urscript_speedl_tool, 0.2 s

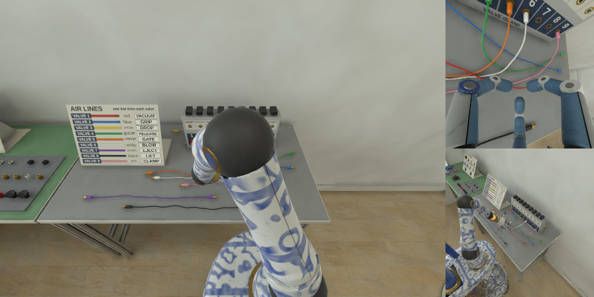R 46 639 458, 42 71 57, 89 -19 -41, 27, tips 0 -22 133, 18 10 133, -19 11 132. Base. Head 0 48. Camera 1594, 0 74 67, 100 0 0

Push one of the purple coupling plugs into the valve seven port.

speedl(in_tool([-0.147, -0.132, -0.136, -0.60, -0.62, 0.64]), a=5)
rq_move(207)
set_thumb([0.000, 0.000, 0.000])
set_index([0.000, 0.000, 0.000])
set_middle([0.000, 0.000, 0.000])
set_base([0.000, 0.000, 0.00])
set_head([0.00, 0.00])
